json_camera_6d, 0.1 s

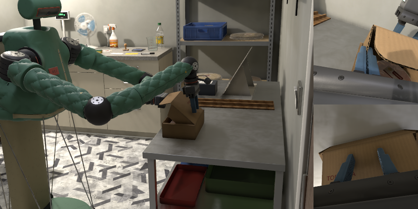R 186 19 1808, 17 96 25, -29 28 -92, 50. L 121 -16 1932, 97 12 -20, -23 22 -95, 2. Base. Camera 666, -4 -96 -29
{"right": {"position": [0.186, 0.019, 1.808], "rotation": [0.944, -0.082, -0.320, -0.285, 0.285, -0.915], "gripper": 0.050}, "left": {"position": [0.121, -0.016, 1.932], "rotation": [0.070, -0.968, -0.243, -0.227, 0.221, -0.948], "gripper": 0.002}, "base": [0.000, 0.000, 0.000]}

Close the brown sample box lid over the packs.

{"right": {"position": [0.182, 0.025, 1.811], "rotation": [0.944, -0.084, -0.320, -0.285, 0.284, -0.915], "gripper": 0.050}, "left": {"position": [0.121, -0.016, 1.932], "rotation": [0.069, -0.969, -0.239, -0.223, 0.219, -0.950], "gripper": 0.000}, "base": [0.000, 0.000, 0.000]}
